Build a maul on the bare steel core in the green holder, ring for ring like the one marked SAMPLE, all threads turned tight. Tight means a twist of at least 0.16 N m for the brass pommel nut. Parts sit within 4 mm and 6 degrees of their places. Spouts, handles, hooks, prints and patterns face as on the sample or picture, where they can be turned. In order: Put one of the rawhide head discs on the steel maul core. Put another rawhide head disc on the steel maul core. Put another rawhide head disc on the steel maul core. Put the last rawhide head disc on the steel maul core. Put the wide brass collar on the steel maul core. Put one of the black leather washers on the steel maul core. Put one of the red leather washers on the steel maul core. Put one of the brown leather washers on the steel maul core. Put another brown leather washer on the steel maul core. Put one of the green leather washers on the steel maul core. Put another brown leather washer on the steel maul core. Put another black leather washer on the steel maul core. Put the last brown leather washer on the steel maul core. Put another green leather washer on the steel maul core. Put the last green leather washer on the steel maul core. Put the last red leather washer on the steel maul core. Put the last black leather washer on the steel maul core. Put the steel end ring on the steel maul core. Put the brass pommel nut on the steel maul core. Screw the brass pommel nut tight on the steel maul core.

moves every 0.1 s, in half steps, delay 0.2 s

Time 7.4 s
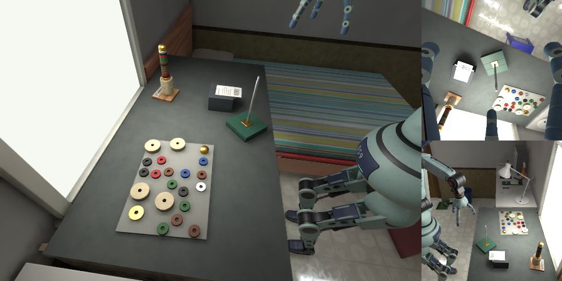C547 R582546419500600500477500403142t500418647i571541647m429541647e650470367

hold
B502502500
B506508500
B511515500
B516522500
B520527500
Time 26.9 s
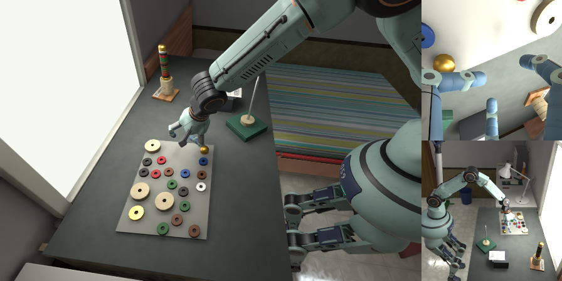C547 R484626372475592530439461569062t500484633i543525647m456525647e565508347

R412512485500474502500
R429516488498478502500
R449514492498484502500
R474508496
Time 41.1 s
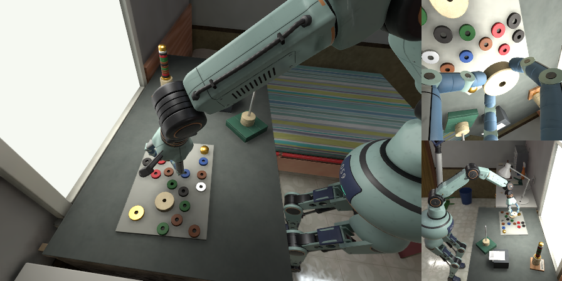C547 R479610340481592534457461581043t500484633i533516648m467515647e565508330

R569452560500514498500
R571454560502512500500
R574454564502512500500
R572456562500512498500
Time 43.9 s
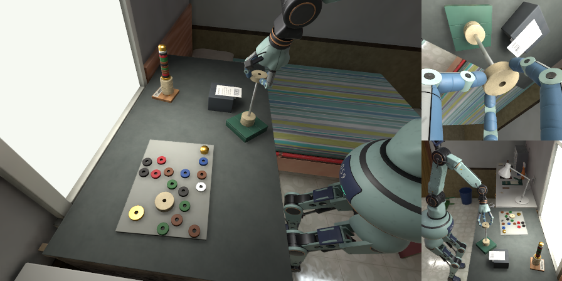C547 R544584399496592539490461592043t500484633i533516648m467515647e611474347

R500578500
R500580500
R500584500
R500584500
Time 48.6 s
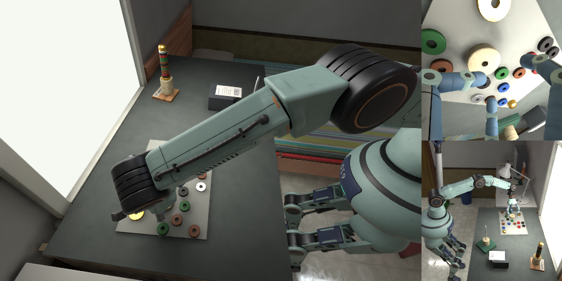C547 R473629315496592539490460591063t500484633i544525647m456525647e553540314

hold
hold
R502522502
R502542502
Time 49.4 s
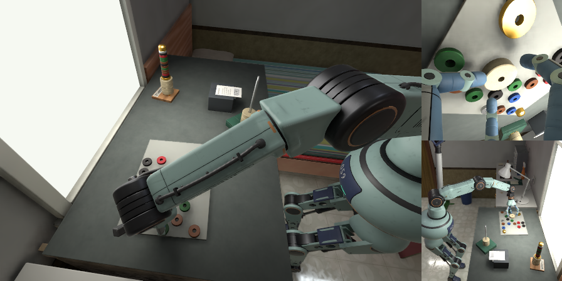C547 R474637312496592539490461591063t500484633i544525647m456525647e552545312

hold
hold
Ri487493500m512493500
hold
Ri487493500m512493500
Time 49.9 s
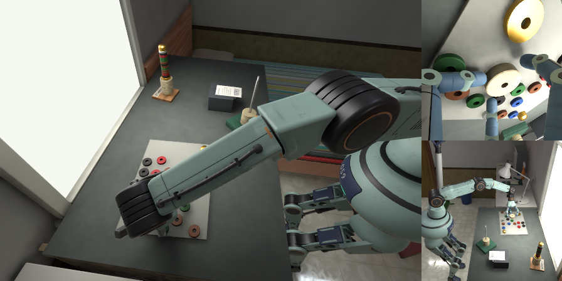C547 R474639312496592539490461591063t500484633i544525647m456525647e552547312

Ri492496500m508495500
Ri491495499m510494499
Ri489495498m512495499
hold
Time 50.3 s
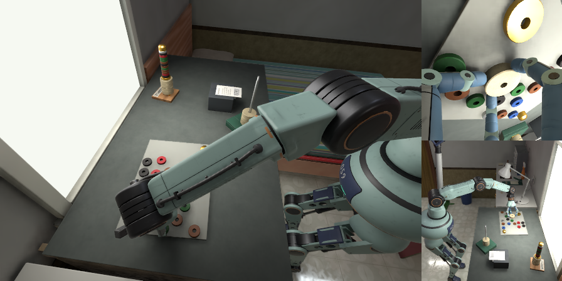C547 R474639312495592539490461591046t500484633i533518648m466518647e552547312

Ri488497498m510498499
hold
hold
R502484502
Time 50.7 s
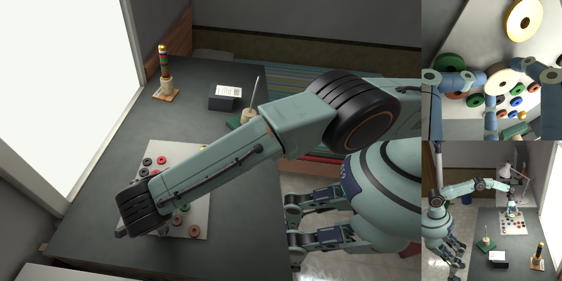C547 R474639312495592539490461591044t500484633i533516648m468516648e552547312

R507464507
R518442521
R529432534
R540428549
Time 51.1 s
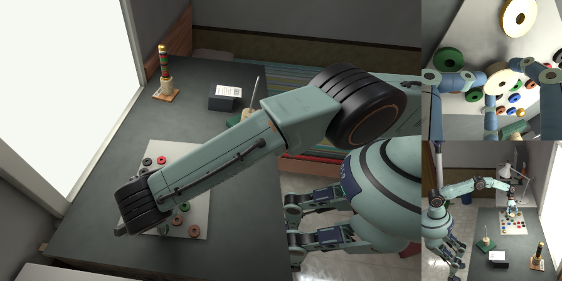C547 R474635312495592539490461591043t500484633i532515648m467516648e553542312

R547432558
R553434562
R556440563
R556442565
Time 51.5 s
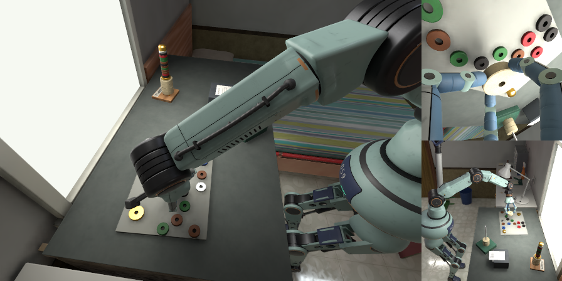C547 R482620322495592539490461591043t500484633i532515648m467516648e559521319

R556446565
R556448565
R558448567
R558450569
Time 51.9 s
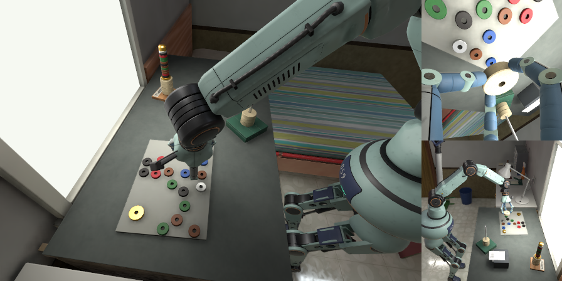C547 R494607337495592539490461591043t500484633i532515648m467516648e569503328

R558452569
R558454569
R560456569
R560458571
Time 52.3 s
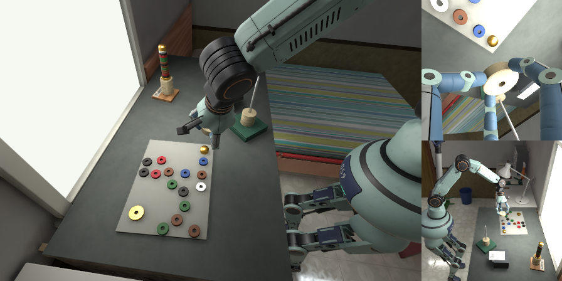C547 R507596352495592539490461591043t500484633i532515648m467516648e581490336

R560460571
R560462571
R562464573
R562466573
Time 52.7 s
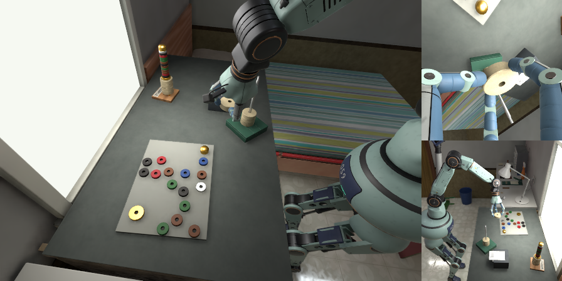C547 R520587368495592539490461592043t500484633i532515648m467516648e595480342

R563470575
R562476573
R560482569
R549490558
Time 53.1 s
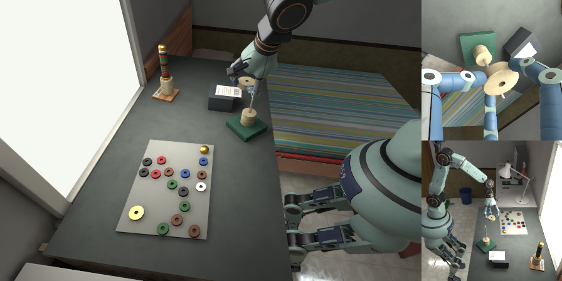C547 R533580385495592539490461592043t500484633i532515648m467516648e608475345

R536498543
R520500522
hold
R500500500
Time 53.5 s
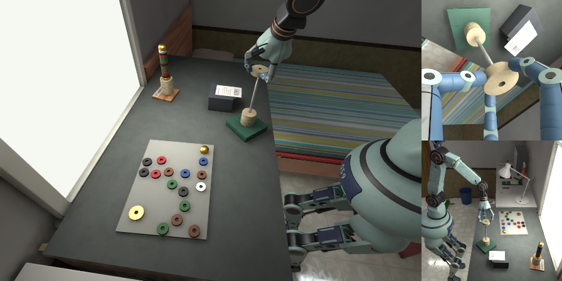C547 R544578398495592538490461592043t500484633i532515648m467516648e614472346

hold
hold
hold
R498506500
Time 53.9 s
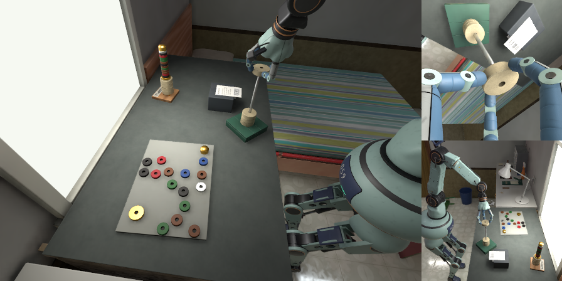C547 R545577399496592539490461591043t500484633i532515648m467516648e615472346

R496512500
R498514500
R500514500
R500516500
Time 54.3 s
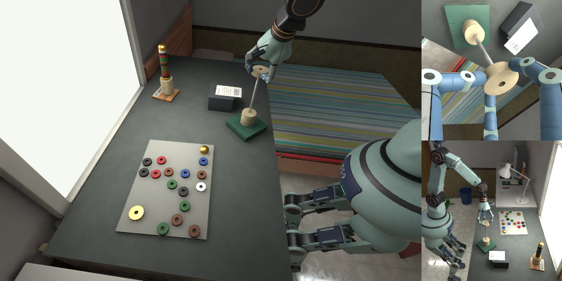C547 R544579399496592539490461591043t500484633i532515648m467516648e614473346

R500518500
R500524500
R500532500
R498546500
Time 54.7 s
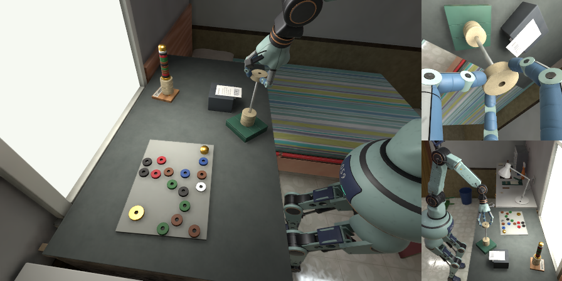C547 R544583399496592539490461591043t500484633i532515648m467516648e612473347

R500558500
R500568500
R500576500
R500578500
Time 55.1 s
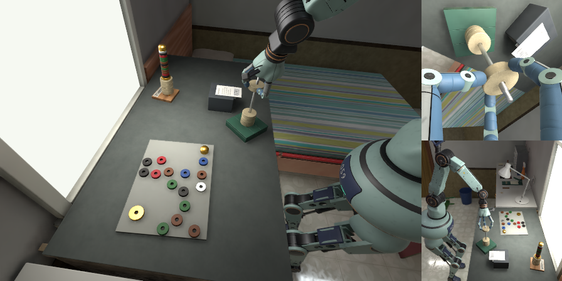C547 R544594399496592539490461591043t500484633i532515648m466516648e606476349

R500574500
R500566500
R500556500
R500542500
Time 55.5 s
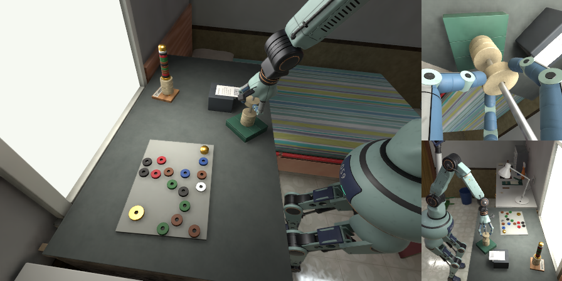C547 R544611399496592539490461592043t500484633i532515648m466516648e595482354

R500528500
R500512500
R500504500
hold
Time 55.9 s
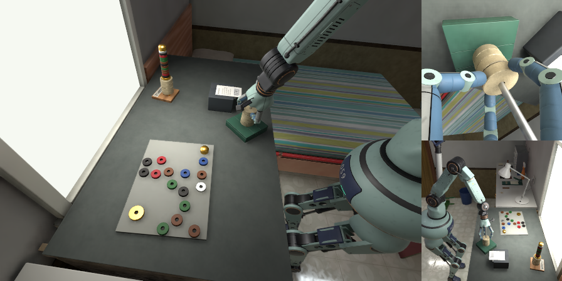C547 R544619399496592539490461592043t500484633i532515648m466516648e589487356

hold
Ri492499499m508499499
Ri497500500m503500500
Rt500499502i501501500m499501500
Rt500498506i503502500m497502500
Rt500497506i504503500m496503500
Rt500477510i517512500m483512499
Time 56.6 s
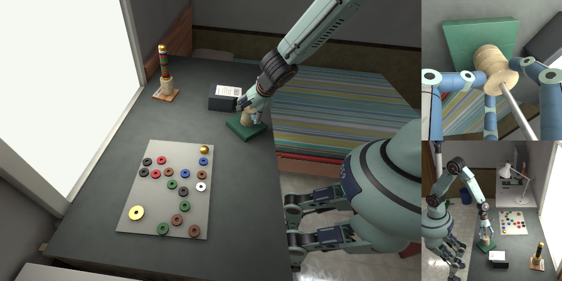C547 R544619398496592539490461592046t500483634i533516648m465517649e588487356

Rt500459510i527518499m475517499
Rt500448508i532520499m470520499
Rt500462502i523514498m479514498
Rt500478498i512508498m489507498
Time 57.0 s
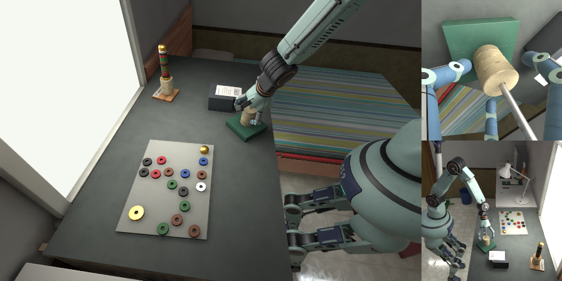C547 R544619399496592539490461592098t500452648i553530649m446530649e588487356

Rt500490498
Rt500497499
Rt500497499
hold
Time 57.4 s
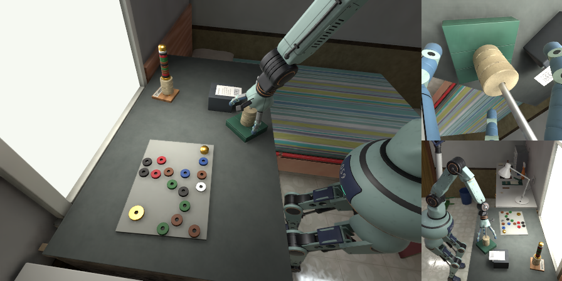C547 R544619399496592539490461592142t500420647i571541647m430540647e588487356

R501492488
R503484470
R504478453
R505472443
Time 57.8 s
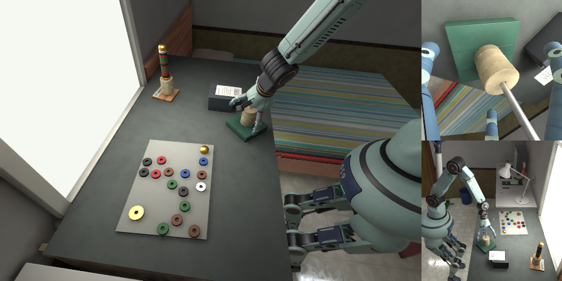C547 R544618397496592539490461592142t500418647i571541647m430540647e589486356

R504474448
R505480459
R502490476
hold
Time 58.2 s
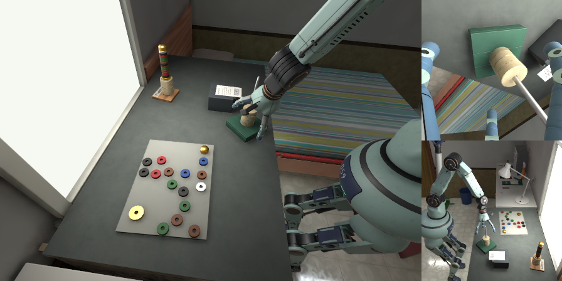C547 R546613386495592539490461591142t500418647i571541647m430541647e594482350

hold
R481500486498496500500t500502500i498499500m501499500
R459498467494492503500t500513500i490494500m510494500
R440498453492490503500
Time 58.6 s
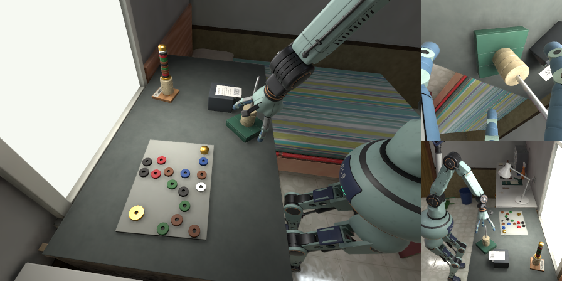C547 R545612383495592539489461592142t500418647i571541647m430541647e595481348

R429500442490490503500t500510500i491495499m509495499
R420500437490488503500t500506500i491495499m508495499
R420500439490486503500t500505500i491495500m509495500
R420502439490486503500t500505500i490494500m510494500
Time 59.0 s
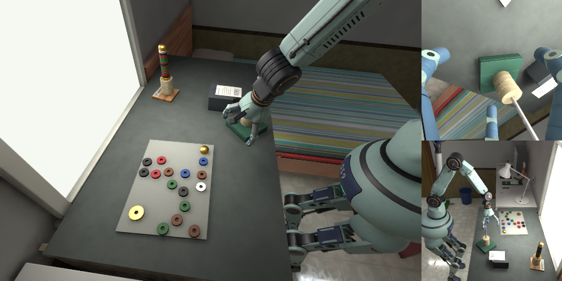C547 R532611372491594533483466593120t500432647i559534647m441534647e591483346

R420502439490486503500t500506500i489494500m510494500
R420502437490486503500t500507500i490494500m510495500
R420502437490486503500t500508500i490494500m510494500
R420504439490488503500t500508499i490494495m510494496
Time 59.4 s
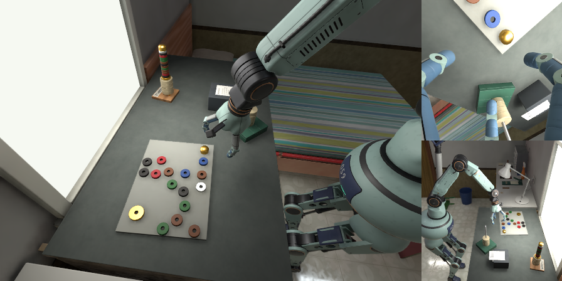C547 R514612357487596525474472592097t500439647i547527647m453527647e583488342

R420506439490488503500t500508500i490494492m510494492
R420508439490486503500t500509500m508495491
R420510439490486503500t500511496i496498494
R418514439490486503500t500512493i496498495m504498495
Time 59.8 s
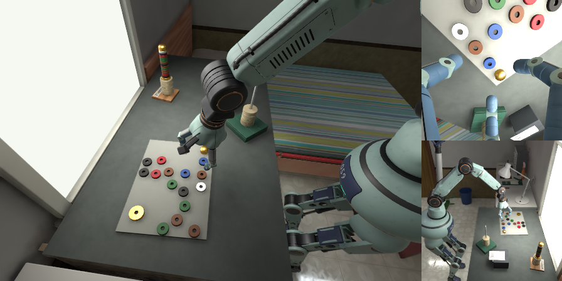C547 R497613343484597517465478591070t500449647i534519641m466519641e575496337

R420518439492486503500t500511490
R420522439492486503500t500505495
R421524441492486503500t500503496
R423532442492486501500t500502497
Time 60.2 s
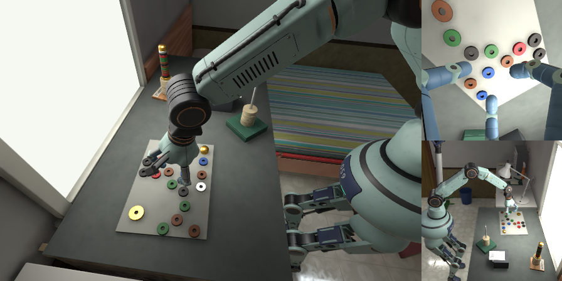C547 R479616328482598509456484588053t500464638i529517635m471517635e565507333

R427540444492486501500t500503501i495497498m504498498
R433548450494488503500t500499502i500500499m500500499
R442552457494488503500t500500499i500500499
R455550468494490503500i502501501
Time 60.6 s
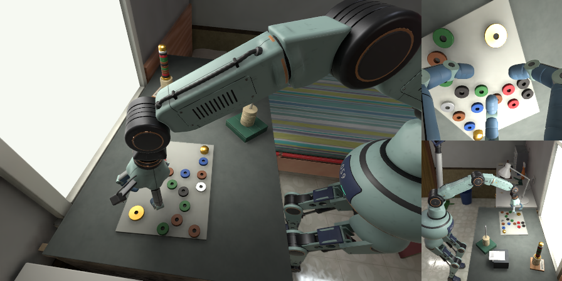C547 R463624315482598502447489584048t500466637i527516634m473516634e555527327

R470538480496494502500
R485520491
R496508498500498500500
hold
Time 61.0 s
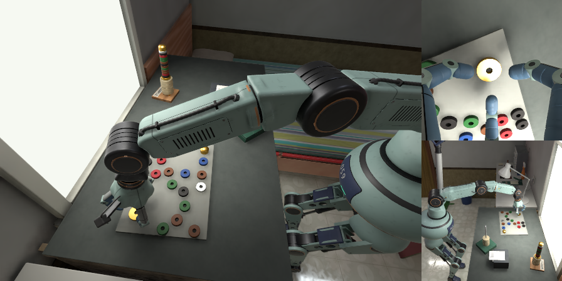C547 R455633308482598498442491581050t500466635i529516635m472516634e549549324

R498500500
hold
hold
R500518502
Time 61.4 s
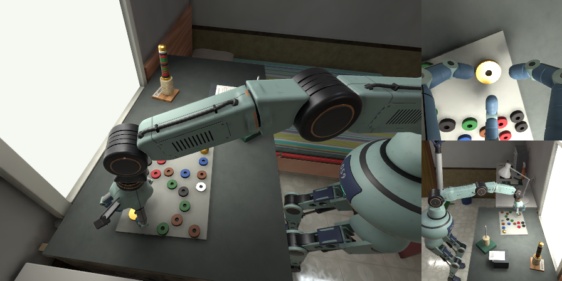C547 R454634308482598498441491580051t500466635i529517635m472517634e549552323

R500538502
R500540500
R500528500
R500516500
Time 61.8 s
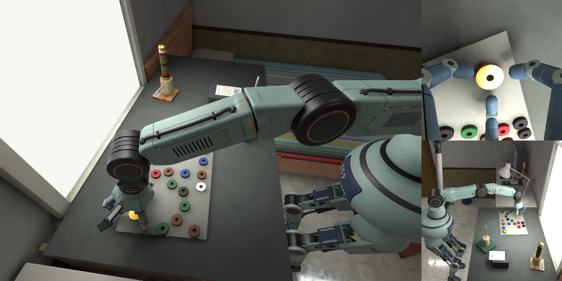C547 R454639308482598498441491580051t500466635i529517635m471517634e549555323

hold
Rm499500501
hold
Rt500505499i496498498m504497500
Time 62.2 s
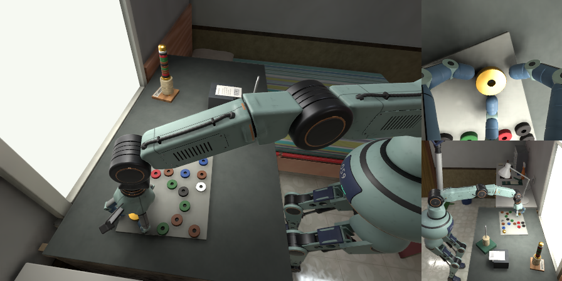C547 R454641308482598498441491580050t500467634i529517635m472517633e549558323

Rm504497499
hold
R500504500i495497499m504497500
Rm504498500
Ri495497500m504498500
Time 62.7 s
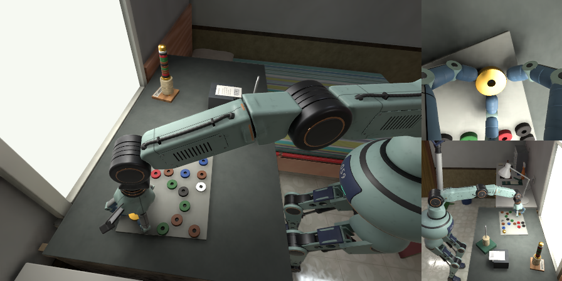C547 R454641308482598498441491580042t500471633i525515633m475514632e549558323

Rt500506500i496497500m504498500
Rt500505500i500501500m499500500
Rt500502499i497498498m503498498
Rt500502498i494496497m505497497
